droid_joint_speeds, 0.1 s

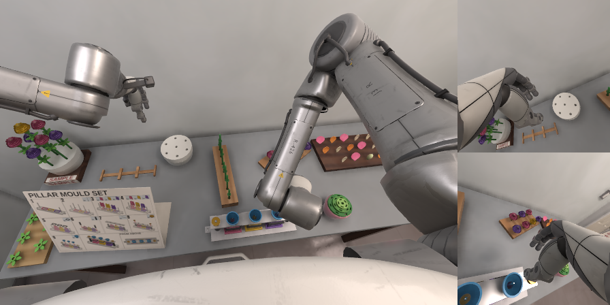R joints 89 26 -134 139 -141 92 3, 345 -232 174, 3 -1 -100, 81 -58 3, 52, tips 13 17 134, 25 85 136, 7 85 135, -11 43 71. L joints 104 69 -118 136 44 -64 114, 584 212 382, 0 0 -100, -98 -17 0, 40, tips 14 -23 134, 25 -79 136, 6 -79 135, -11 -43 71. Torso joints 918. Base. Head -6 55. Camera 127 -5 785, 56 -6 -82, -11 -99 0

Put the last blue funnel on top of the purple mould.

[0.27, 0.74, -0.45, -0.10, -0.93, -0.75, -0.95, 0.50, 0.000, 0.000, 0.000, 0.000, 0.000, 0.000, 0.000, 0.000, 0.000, 0.000, 0.000, 0.000, 0.03, 0.01, 0.00, 0.01, 0.03, 0.00, -0.01, 0.61, 0.000, 0.000, 0.000, 0.000, 0.000, 0.000, 0.000, 0.000, 0.000, 0.000, 0.000, 0.000, -0.012, 0.000, 0.000, 0.00, 0.00, 0.00]
